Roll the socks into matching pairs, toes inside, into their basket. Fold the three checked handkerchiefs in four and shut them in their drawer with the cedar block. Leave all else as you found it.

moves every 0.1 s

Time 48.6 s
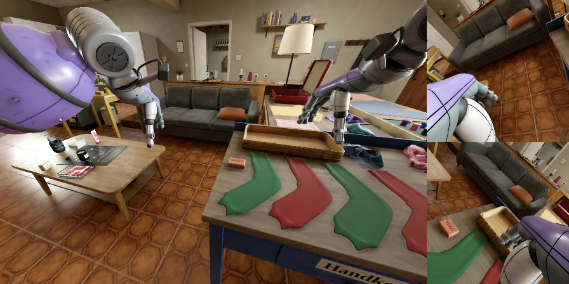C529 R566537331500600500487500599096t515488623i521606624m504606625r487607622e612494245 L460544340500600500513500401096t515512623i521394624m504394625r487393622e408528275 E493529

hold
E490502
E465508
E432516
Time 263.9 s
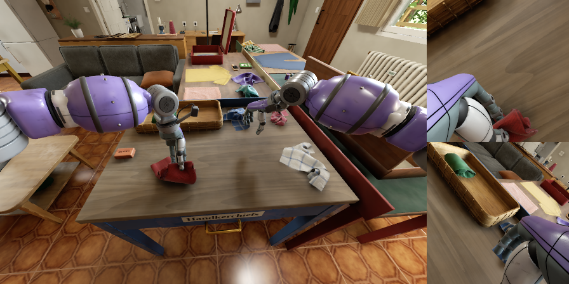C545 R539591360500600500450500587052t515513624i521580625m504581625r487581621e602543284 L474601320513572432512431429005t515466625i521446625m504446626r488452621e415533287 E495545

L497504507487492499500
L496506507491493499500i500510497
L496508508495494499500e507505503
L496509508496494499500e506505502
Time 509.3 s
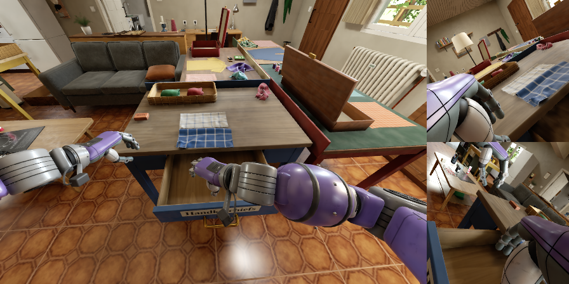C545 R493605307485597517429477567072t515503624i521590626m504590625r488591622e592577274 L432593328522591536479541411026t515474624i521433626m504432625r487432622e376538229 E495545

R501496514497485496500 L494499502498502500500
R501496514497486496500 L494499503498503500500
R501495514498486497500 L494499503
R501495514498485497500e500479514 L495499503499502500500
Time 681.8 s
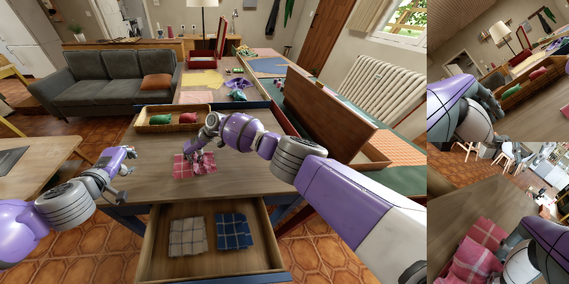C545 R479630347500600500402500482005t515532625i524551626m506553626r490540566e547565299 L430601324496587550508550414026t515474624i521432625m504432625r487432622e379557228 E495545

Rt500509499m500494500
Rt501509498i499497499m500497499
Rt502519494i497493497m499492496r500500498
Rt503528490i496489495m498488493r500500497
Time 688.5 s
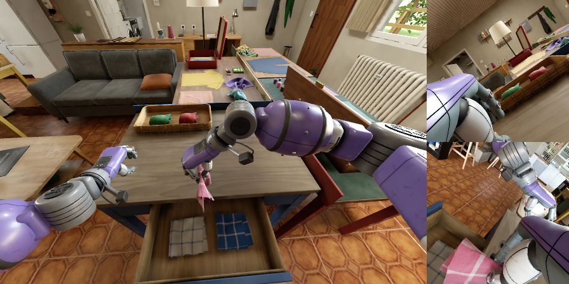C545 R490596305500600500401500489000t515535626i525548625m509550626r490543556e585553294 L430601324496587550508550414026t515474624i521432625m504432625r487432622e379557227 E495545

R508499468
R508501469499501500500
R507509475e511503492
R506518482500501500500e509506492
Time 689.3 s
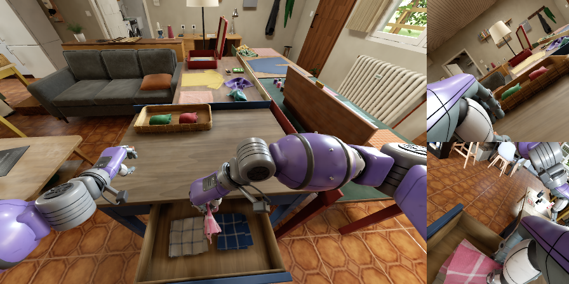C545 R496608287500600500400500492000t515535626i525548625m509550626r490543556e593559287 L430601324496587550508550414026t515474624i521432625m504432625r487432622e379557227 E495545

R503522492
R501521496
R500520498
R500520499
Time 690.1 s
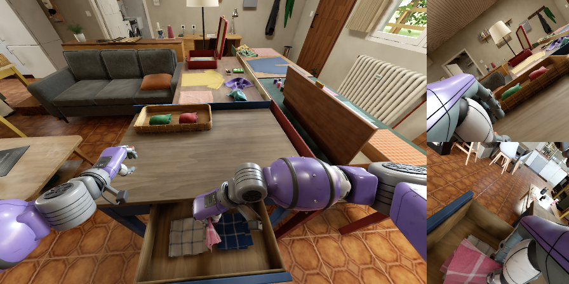C545 R496625285501600500400501492000t515535626i525548625m509550626r490543556e593568282 L430601324496587550508550414026t515474624i521432625m504432625r487432622e379557227 E495545

R495513499500500498500
R495514500501500498500
R495514499501500498500
R495513499500500498500
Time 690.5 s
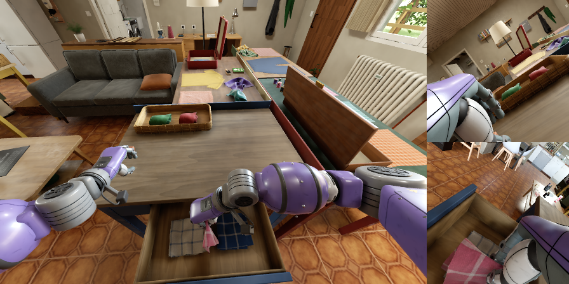C545 R494631285504600501400504492000t515535626i525548625m509550626r490543556e589571283 L430601324496587550508550414026t515474624i521432625m504432625r487432622e379557227 E495545

R493510500500500498500
R491508500500500498500e488504506
R491507499e489503505
R490507499501500499500
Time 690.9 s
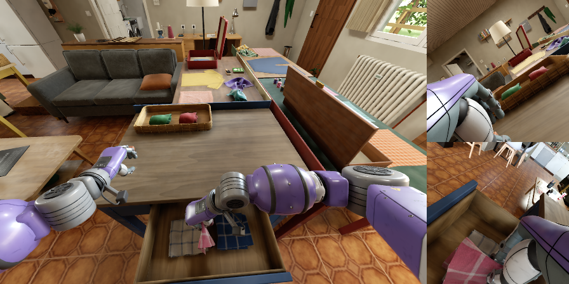C545 R490635284506600500401507492000t515535626i525548625m509550626r490543556e584573284 L430601324496587550508550414026t515474624i521432625m504432625r487432622e379557227 E495545

R490507499501500498500
R490507499
R490506499500500498500
R489506499
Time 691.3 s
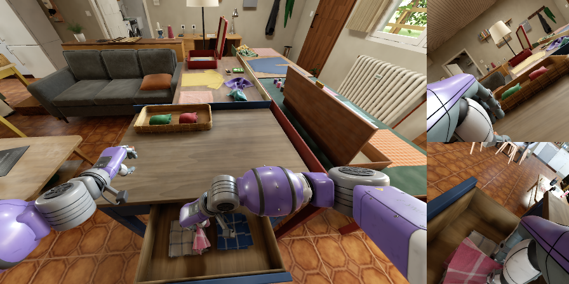C545 R486638284509600501401509492000t515535626i525548625m509550626r490543556e579576286 L430601324496587550508550414026t515474624i521432625m504432625r487432622e379557227 E495545

R488506499500500498500
R489506499500500498500
R489506499501500498500
R489506499501500498500
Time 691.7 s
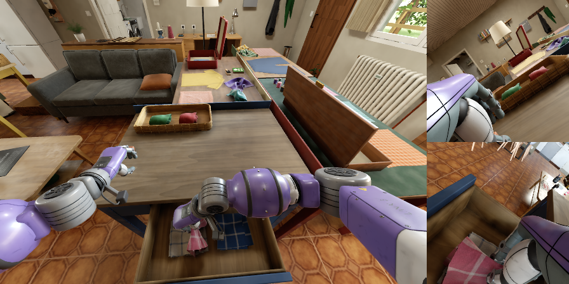C545 R481641284513599502401513492000t515534626i525548625m509550626r490543556e573578287 L430601324496587550508550414026t515474624i521432625m504432625r487432622e379557227 E495545

R489506499500500498500
R490507499500500498500
R490507499
R490507499500500499500
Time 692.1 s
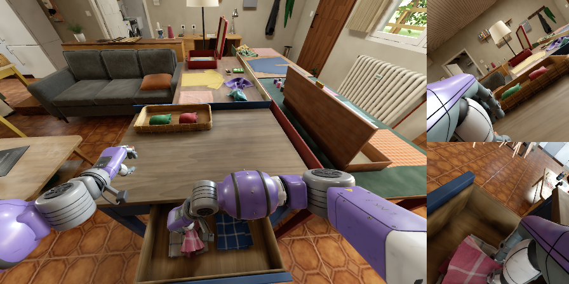C545 R477644283515599501401515492000t515534626i525548625m509550626r490543556e567580287 L430601324496587550508550414026t515474624i521432625m504432625r487432622e379557227 E495545

R491507499
R491507499500500499500
R491507500
R490508499501500499500
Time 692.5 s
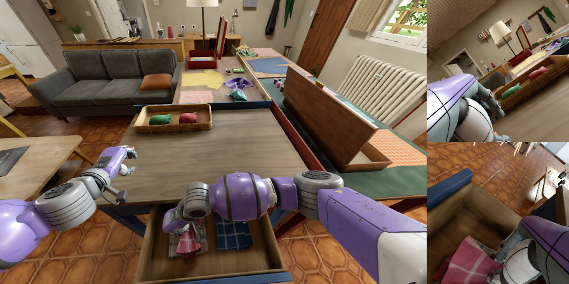C545 R473647283516599501402517492000t515534626i525548625m509550626r490543556e562582287 L430601324496587550508550414026t515474624i521432625m504432625r487432622e379557227 E495545

R490510499
R490510499500500498500
R490511499
R490511499500500499500
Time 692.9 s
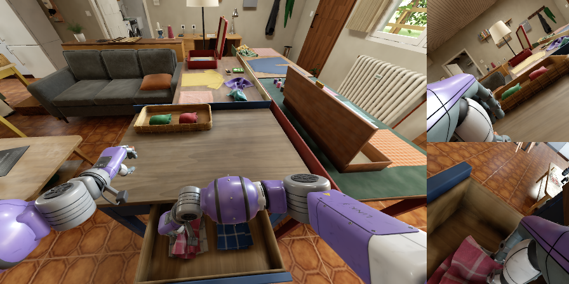C545 R468652283519598502402519492000t515534626i525548625m509550626r490543556e556584286 L430601324496587550508550414026t515474624i521432625m504432625r487432622e379557227 E495545

R491511499501500499500
R491511499501500498500
R491510499
R492508500500500499500
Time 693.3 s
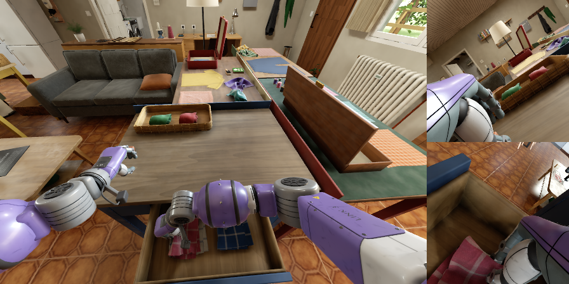C545 R464656282521598502403521492000t515534626i525548625m509550626r490543556e550586285 L430601324496587550508550414026t515474624i521432625m504432625r487432622e379557227 E495545

R492508500
R493508499500500499500
R496505499
hold
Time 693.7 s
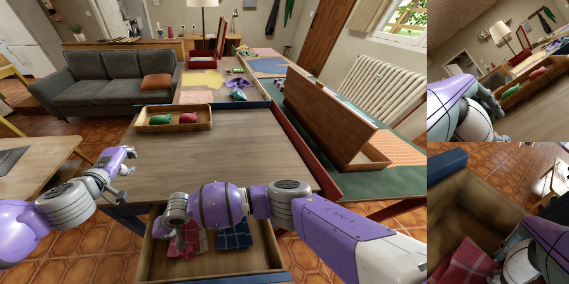C545 R462659282522597502403522492000t515534626i525548625m509550626r490543556e546587284 L430601324496587550508550414026t515474624i521432625m504432625r487432622e379557227 E495545

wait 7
Rt502526490i496491496m497490494
R501499500t501513495i499503500m498500497r500498504
Rt500497498i501516502m498513499r500499506
R501498501500500501500t500490499i500520501m498518500r500498509
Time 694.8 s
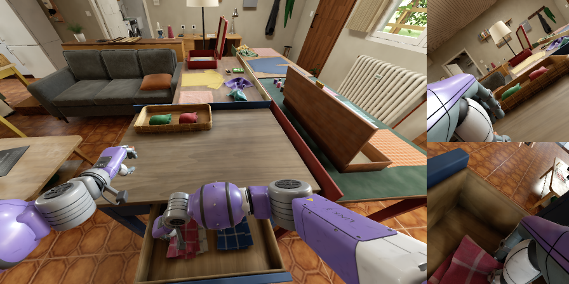C545 R462658282522598502403522492005t515536624i525555627m507557625r490542560e547587284 L430601324496587550508550414026t515474624i521432625m504432625r487432622e379557227 E495545

Rt500487499i499518498m498518500r500498507
Rt500490500i498511498m499509500r500499504
R501499500t500497500i499504500
R501498500
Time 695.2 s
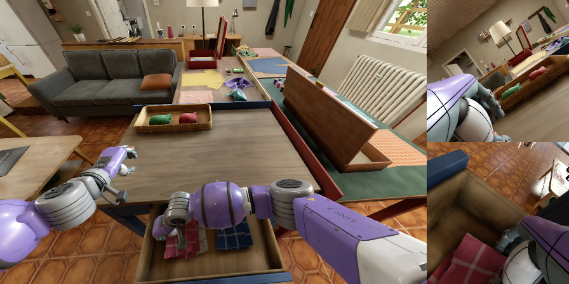C545 R463658282521598502403521492030t515524624i524569625m506570625r490540566e547587284 L430601324496587550508550414026t515474624i521432625m504432625r487432622e379557227 E495545

R501498500500500501500
hold
hold
hold
R498497500500500502500
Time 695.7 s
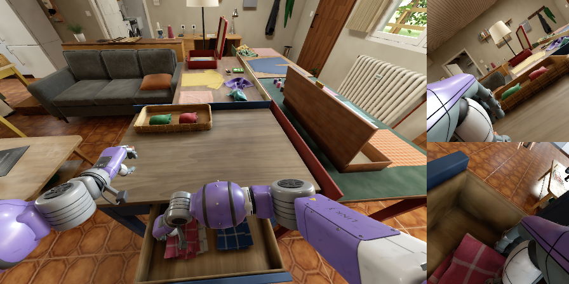C545 R463657282520598502402521492030t515525624i524569626m506570625r490540566e548587284 L430601324496587550508550414026t515474624i521432625m504432625r487432622e379557227 E495545

R496495500500500505500e504498502
R495495500499500506500
R495495500499500506500
R496493499499500506500
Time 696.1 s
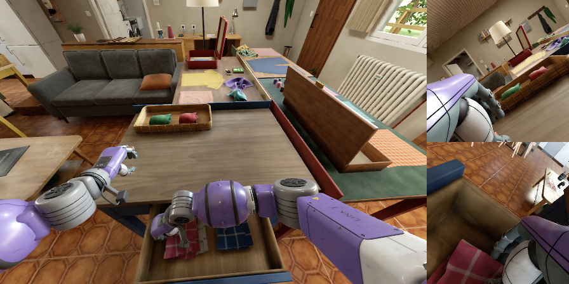C545 R461655282513599501401513492030t515525624i524569626m506570625r490540566e550586284 L430601324496587550508550414026t515474624i521432625m504432625r487432622e379557227 E495545

R496491499500500506500
R496490500500500506500
R496489500499500505500
R499485500499501504500
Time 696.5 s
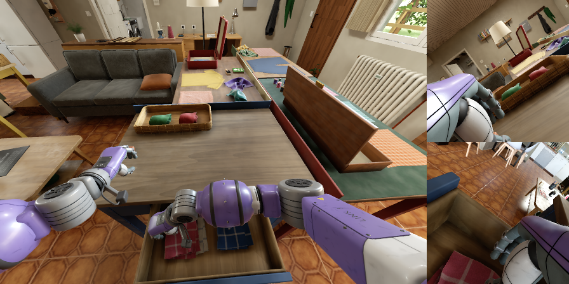C545 R459651282504600501400504492030t515525624i524569626m506570625r490540566e553586284 L430601324496587550508550414026t515474624i521432625m504432625r487432622e379557227 E495545

R501479499
R503477499500502501500
R503477500500502501500
R503477500500502502500
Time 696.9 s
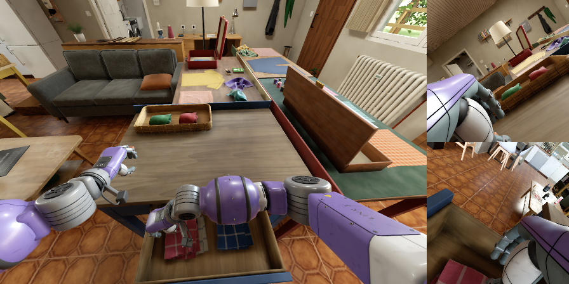C545 R459642282501600500400501494030t515525624i524569626m506570625r490540566e556585286 L430601324496587550508550414026t515474624i521432625m504432625r487432622e379557227 E495545

R503476500500502502500
R510476502500506502500
R518475505500510502500
R522475506500513502500
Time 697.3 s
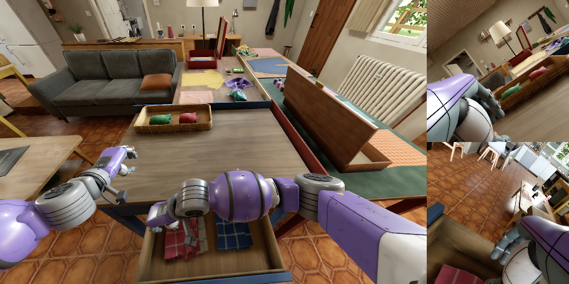C545 R464631283498600501400498503030t515525624i524569626m506570625r490540566e563583286 L430601324496587550508550414026t515474624i521432625m504432625r487432622e379557227 E495545

R522476507500513502500
R521475507500513502500e523494498
R521475507500513502500
R521475507501513502500
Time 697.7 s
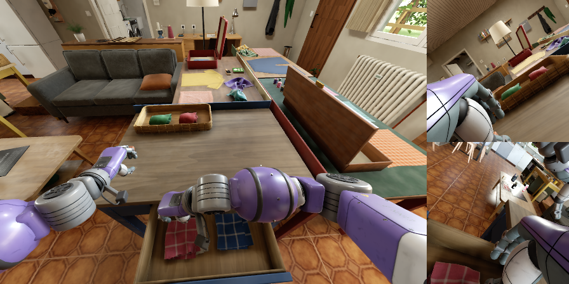C545 R473619286495600502403494523030t515525624i524569626m506570625r490540566e574581284 L430601324496587550508550414026t515474624i521432625m504432625r487432622e379557227 E495545

R521476507501512502500
R521476507500512502500
R520477506500512501500
R512486503500508500500
